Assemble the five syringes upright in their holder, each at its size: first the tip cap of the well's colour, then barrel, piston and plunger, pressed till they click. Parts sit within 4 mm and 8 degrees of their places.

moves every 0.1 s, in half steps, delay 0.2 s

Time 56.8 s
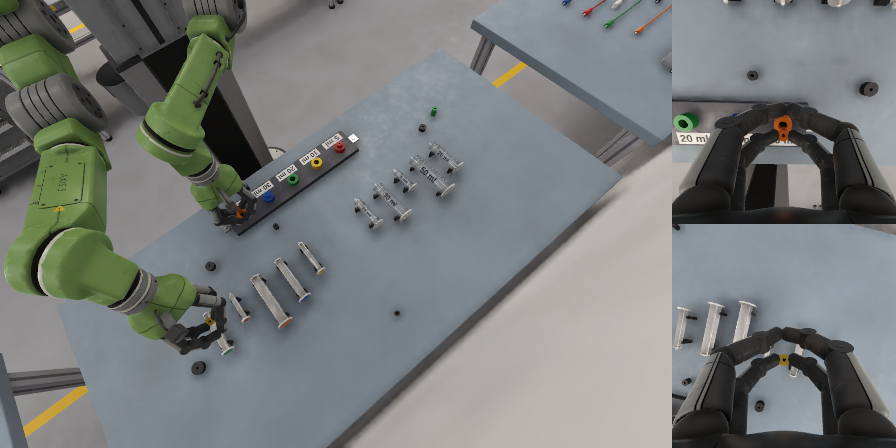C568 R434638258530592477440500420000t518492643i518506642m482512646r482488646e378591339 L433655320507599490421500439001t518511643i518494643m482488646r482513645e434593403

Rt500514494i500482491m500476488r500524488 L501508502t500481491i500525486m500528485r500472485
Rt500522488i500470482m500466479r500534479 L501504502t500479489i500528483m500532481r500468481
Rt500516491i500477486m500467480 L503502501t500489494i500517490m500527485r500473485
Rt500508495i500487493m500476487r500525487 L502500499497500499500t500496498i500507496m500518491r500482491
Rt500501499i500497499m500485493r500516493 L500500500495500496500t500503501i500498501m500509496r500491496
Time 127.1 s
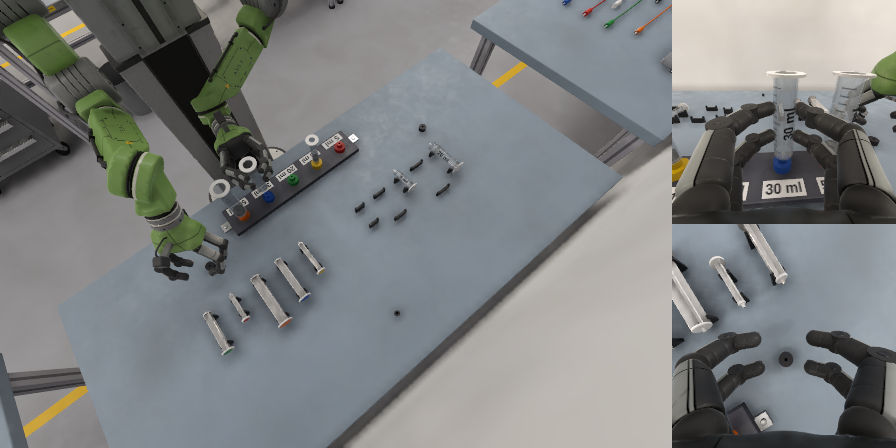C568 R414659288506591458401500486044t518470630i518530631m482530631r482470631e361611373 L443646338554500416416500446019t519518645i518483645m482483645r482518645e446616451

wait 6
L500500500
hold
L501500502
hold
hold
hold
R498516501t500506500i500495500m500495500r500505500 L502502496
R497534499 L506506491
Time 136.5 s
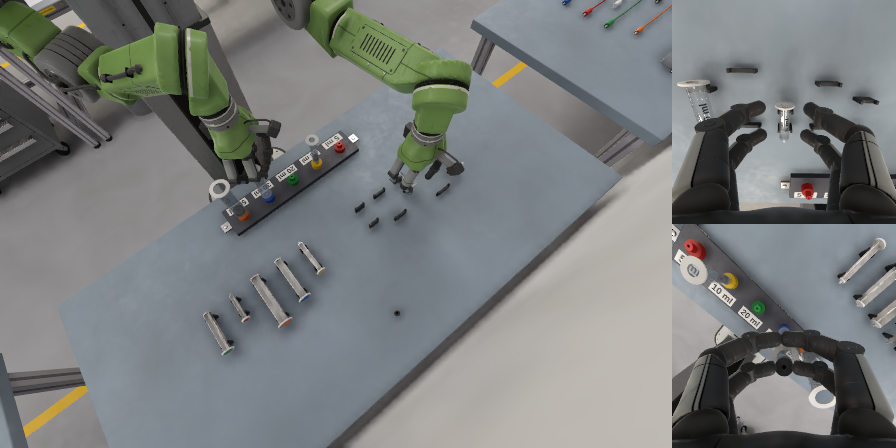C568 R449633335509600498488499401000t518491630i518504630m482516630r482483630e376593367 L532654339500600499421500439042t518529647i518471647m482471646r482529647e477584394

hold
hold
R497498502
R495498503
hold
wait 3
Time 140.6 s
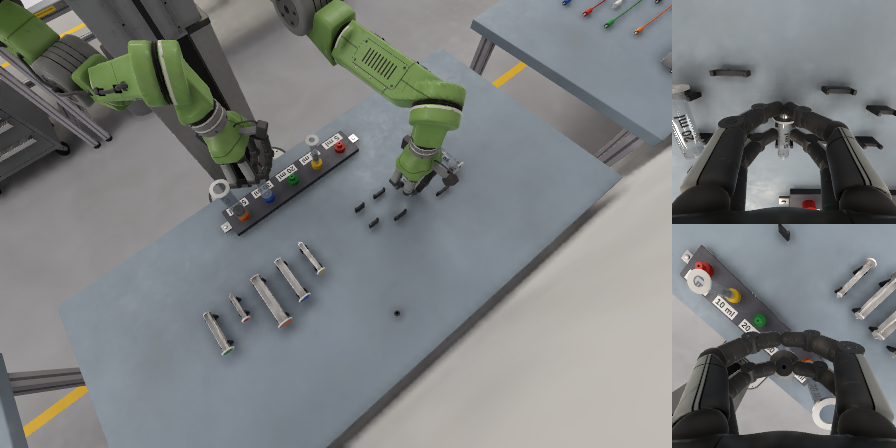C568 R450635334529596496488500401000t518491630i518504630m482516630r482483630e368598370 L532663338499600500421499438000t518506647i518492647m482486647r482515647e479586393

R498498501500500496500 Lt500496498i500507497m500510496r500490497
Lt500499500i500502499m500506498r500494499
Lt500500499r500494498
Lt500499499i500502499
hold
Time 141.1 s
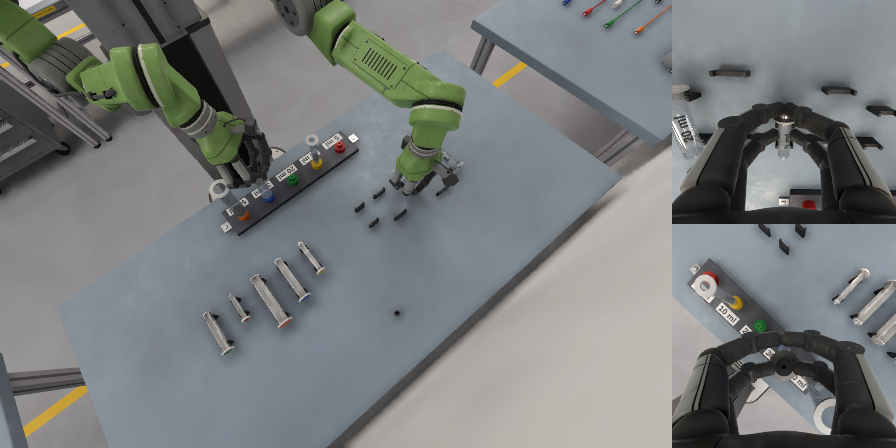C568 R450634334537593496488500401000t518491630i518504630m482516630r482483630e363601373 L532663338499600500421499438000t518506646i518493646m482487647r482514647e479586393

L496496500
hold
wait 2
Lt500497500i500503499
hold
hold
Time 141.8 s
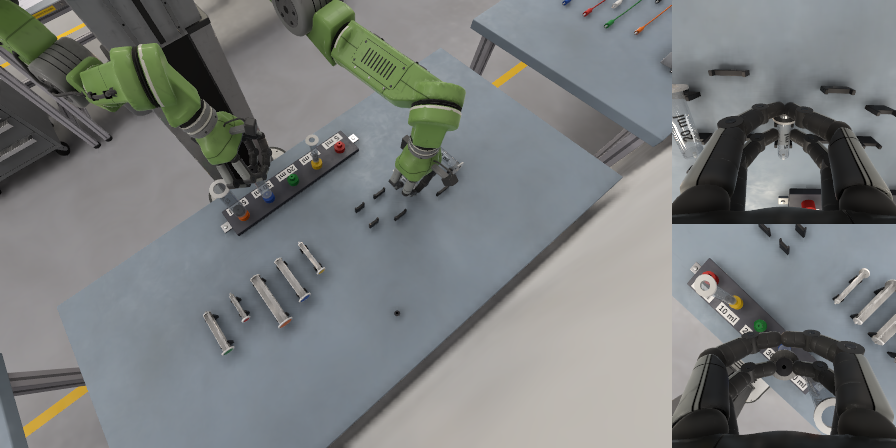C568 R450634334537593496488500401000t518491630i518504630m482516630r482483630e363601373 L531663338499600500421499438000t518506646i518493646m482487647r482514647e478586393

Lt500498499
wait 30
Rt500501499
R498498501t500498499i500501499m500499499r500501499 L497496502
Rt500491502i500511501m500504500r500497500 L497490502
Rt500485502i500519501m500508501r500493500 L497482502
Rt500486501i500519501m500508501r500492501 L488470500497500495500
R497496499r500494500 L477458497491498489500
R494482490500504500500t500497499 L460450496483498484500
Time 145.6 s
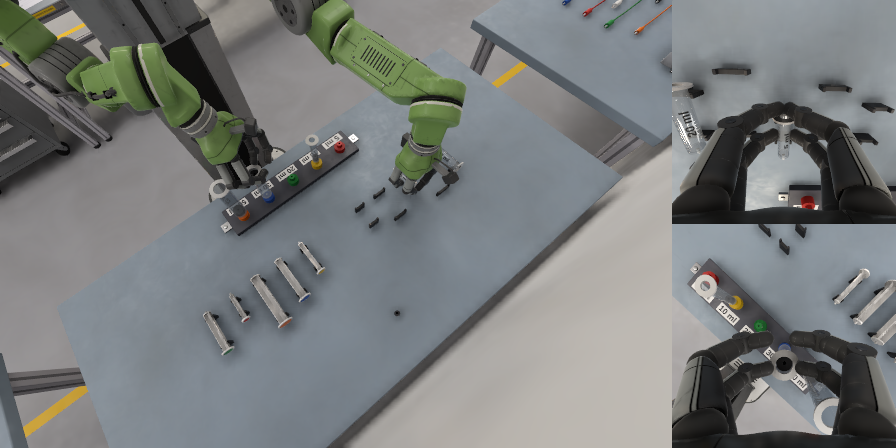C568 R450634334537593496488500401021t518480632i518517631m482521630r482479630e363601373 L531660338500600499421500438000t518506646i518493646m482487647r482514647e478586393

R488470472501508502500i500501500r500499500 L447444497478498479500
R478474441502516503500 L440442497474496476500
R472486412502524503500t500501500 L439444495473496475500
R474496396503530505500 L441448496473496475500
R476506392501530506500 L443452499474496476500
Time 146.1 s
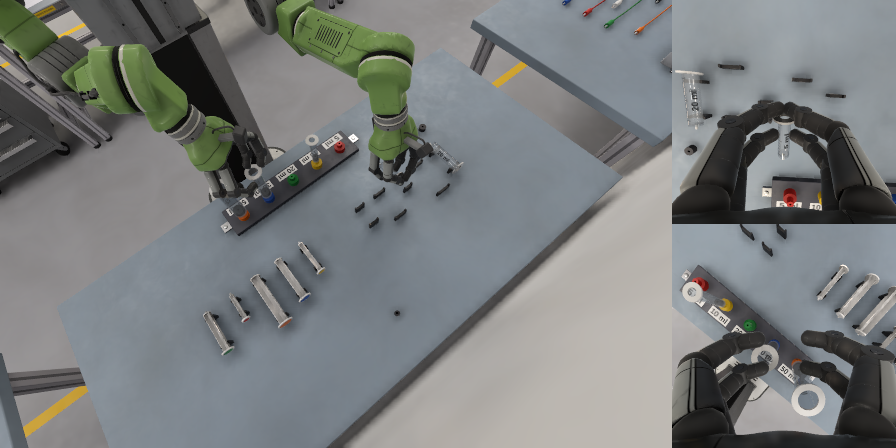C568 R448630328536593494481501402035t518474631i518525631m482525631r482475631e365599371 L521647337516597483423502436000t518506646i518493646m482487647r482514647e462594406

R485516394501530506500 L444454504474498476500
R491526398501530506500 L443456511473498475500
R499536400501532506500 L444460520473496475500
R507544404501532506500 L446464526473496475500
R518550407501530506500 L446470535473498475500
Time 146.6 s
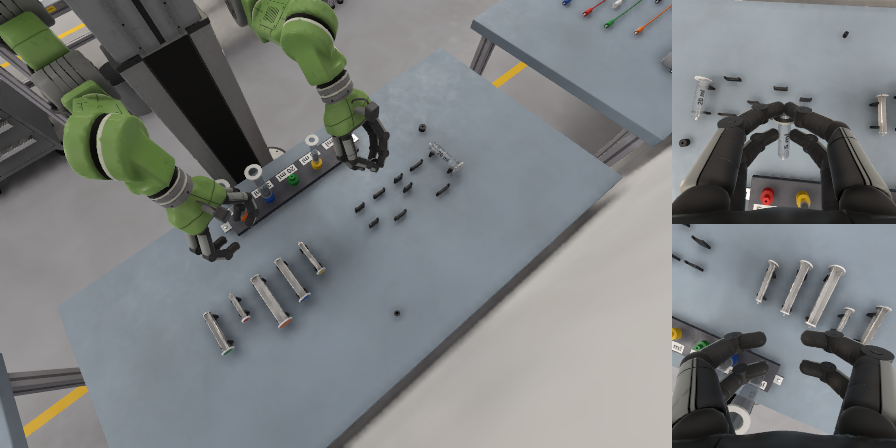C568 R443633299528595489456503410034t518475631i518525631m482525631r482475631e374597359 L507634337539584461425504434000t518506646i518493646m482487647r482514647e444602424

R529550410499530505500 L450476540473498475500
R545548416499530505500 L454486547471496476500
R556542423500530504500 L458496554471496476500
R556532442499524503500 L462508561472498473500
R549522461498518501500 L467518565472498473500
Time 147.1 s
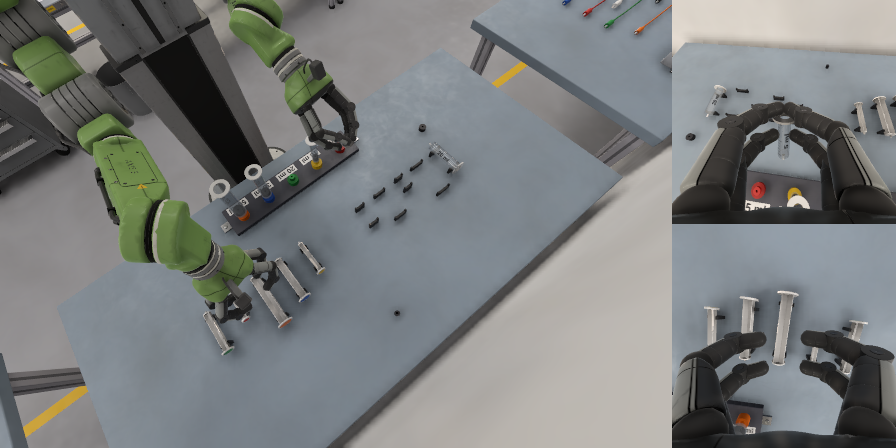C568 R450648272517597485430502428034t518475631i518525631m482525631r482475631e387594341 L493625347559558443429503430000t518506646i518493646m482487647r482514647e431606450

R535514476498512501500 L473530571472496473500
R522506486497508499500 L477542573472496473500
R511504495 L481550568472498473500
R503500501 L484554559473498475500
L493554539476498477500
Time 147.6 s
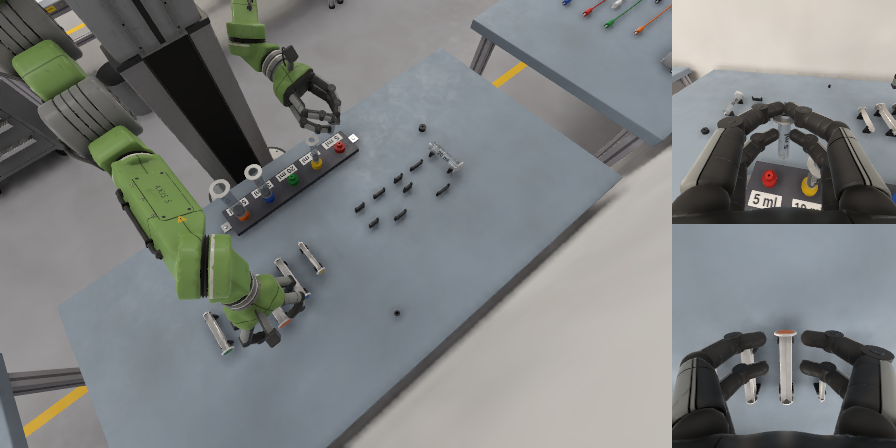C568 R459653263513598484421500438034t518475631i518525631m482525631r482475631e399587330 L486632364571527435432502427000t518506646i518493646m482487647r482514647e429603479

R498500501500500500500 L499550522480500482500
L502538511485500488500
L501526506492498491500
R498498501 L502514503497498495500
L501508502498500497500
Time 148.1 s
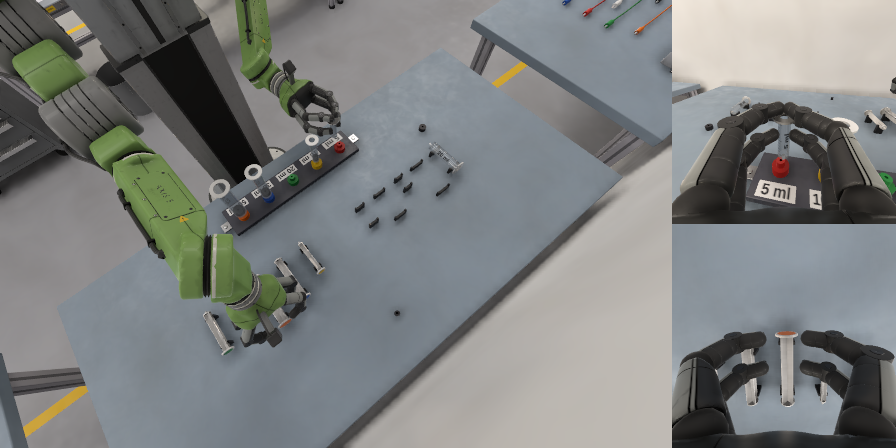C568 R460653263513598484421500438034t518475631i518525631m482525631r482475631e400587330 L486643372574503433433500426000t518506646i518493646m482487647r482514647e431607483

hold
hold
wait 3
R498498501
Rt500499500i500501500
Rt500494506i500506506m500506506r500495506
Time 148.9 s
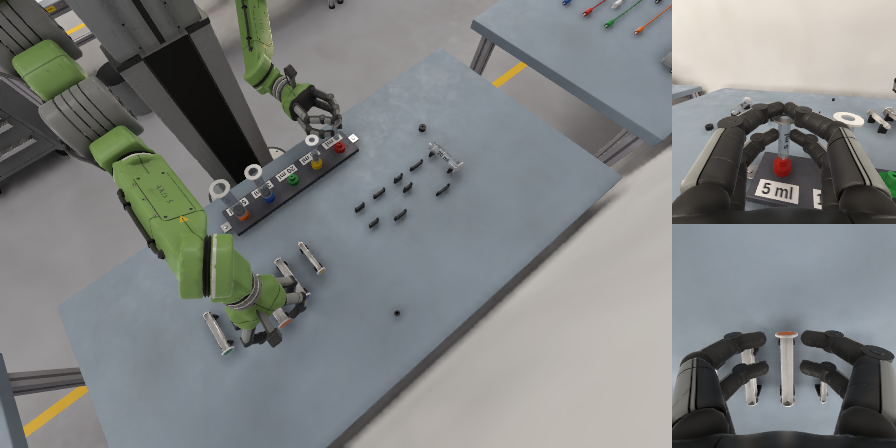C568 R460653263513598484421500438034t518475631i518525631m482525631r482475631e400587330 L486645372574500433433500426000t518506646i518493646m482487647r482514647e430608481

Rt500483513i500521514m500521514r500480514
Rt500467516i500537516m500537516r500463516
Rt500460510i500540509m500540509r500460509
Rt500471503r500473502
Rt500485499i500513499m500513499r500487499
Rt500495498i500504499m500504499
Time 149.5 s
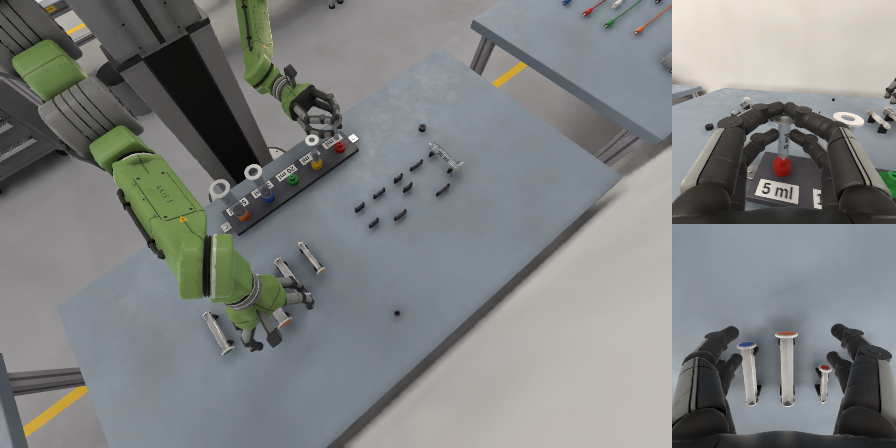C568 R460653263513598484421500438116t518435648i518567648m482567648r482433648e400587330 L486645372574500433433500426000t518506646i518493646m482487647r482514647e430608481

Rt500498499
Rt500503500i500497500m500497500r500503500
Rt500509500i500492500m500492500r500509500 L500504500496500498500
Rt500512500i500489500m500488500r500511500 L503508498494500494500
Rt500510499i500489499m500489499r500510499 L505508497
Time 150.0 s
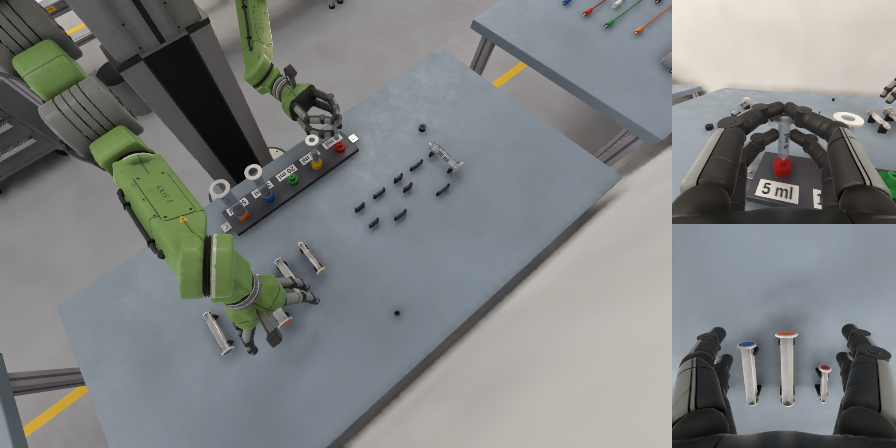C568 R460653263513598484421500438126t518428647i518572647m482572647r482428647e400587330 L486645372574500433433500426000t518506646i518493646m482487647r482514647e430608481

Rt500507499i500490499m500489499r500510499 L503506498
Rt500505500i500489500m500489500r500511500 L502506499
Rt500505500i500495500m500495500r500510500 L502504499
Rt500506500i500495500m500494500r500505500 L501504497
Rt500507500i500495500r500504500 L501504497
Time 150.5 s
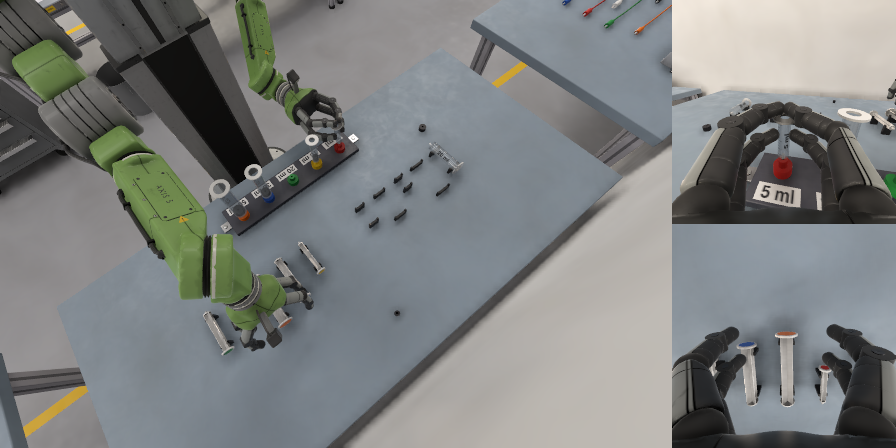C568 R460653263513598484421500438096t518443647i518554647m482554646r482446647e400587330 L488647371574497433433500426000t518506646i518493646m482487647r482514647e428610478

Rt500502501i500489500m500489500r500510500 L500506500
Rt500498500i500498500m500499500r500502500 L499508503
Rt500502500m500501500r500499500 L496516505
Ri500503500 L496524505t500489495i500516492m500519491r500481492
L496526505t500481489i500528483m500532482r500469483
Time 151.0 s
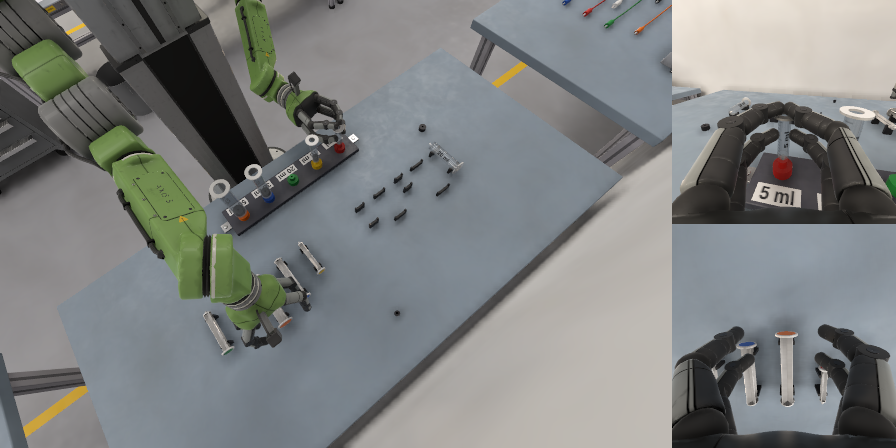C568 R460653263513598484421500438083t518448647i518546647m482546646r482455647e400587330 L488648371574496433433500426000t518506646i518493646m482487647r482514647e428610477

L498524504t500477486i500533478m500537477r500464478
L499516503t500478486
hold
L499512505
L499508505
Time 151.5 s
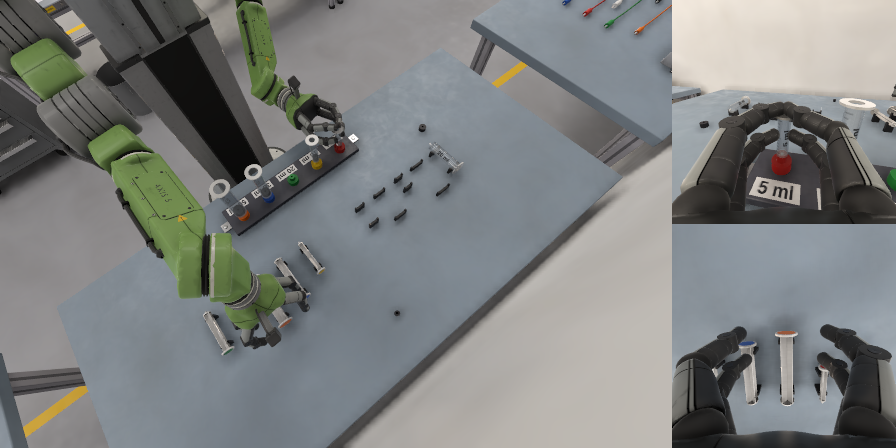C568 R460653263513598483421500438082t518451647i518549647m482549646r482452647e400587330 L488650371574495433433500426000t519504645i518495645m482488647r482512646e429611476

hold
L498508504
L498508504
hold
Rt500504500i500497500m500497500r500503500 Lt500479487i500531479m500536478r500466479
